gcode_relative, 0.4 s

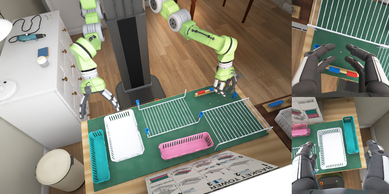R 612 -264 256, 52 -6 -85, -12 -99 0, 126, tips 18 -74 147, 18 74 147, -18 74 147, -18 -74 147. L 613 361 118, 35 7 -94, 23 -97 1, 25, tips 18 20 147, 18 -20 147, -18 -21 146, -18 20 147. Base. Camera 1053 -143 870, -58 11 -80, 28 96 -8

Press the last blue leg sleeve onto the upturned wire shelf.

T1 G91 G1 X0.1 Y0.3 Z0.0
T2 G91 G1 X-22.0 Y67.5 Z-42.9 A0.3 B-0.1 C6.6 S24.6
